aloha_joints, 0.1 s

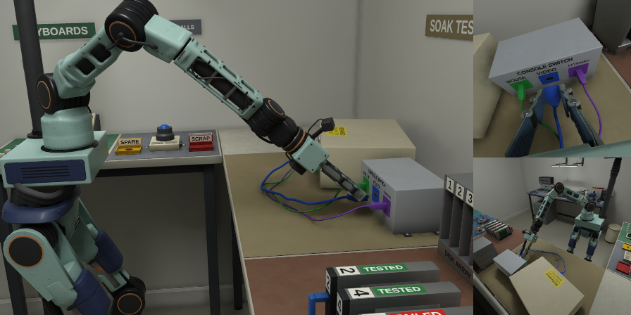R joints -131 -57 -145 87 67 -1 74, 744 -246 67, 75 0 -66, 0 -100 0, 31. Torso joints 380. Camera 387 -1313 481, 7 96 -28, 100 -8 -3
[-2.289, -0.998, -2.534, 1.518, 1.171, -0.010, 1.286, 0.22, 0.380]

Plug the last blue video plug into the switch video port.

[-2.282, -1.021, -2.502, 1.498, 1.263, -0.044, 1.172, 0.01, 0.381]
